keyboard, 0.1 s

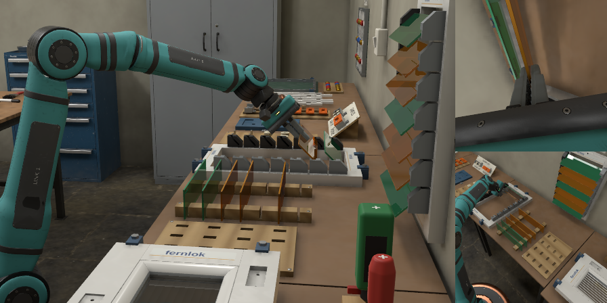R 218 389 1600, 70 70 -12, -70 71 10, 4. Base. Camera 483, 0 26 97, 100 1 0

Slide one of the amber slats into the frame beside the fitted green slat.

> x4
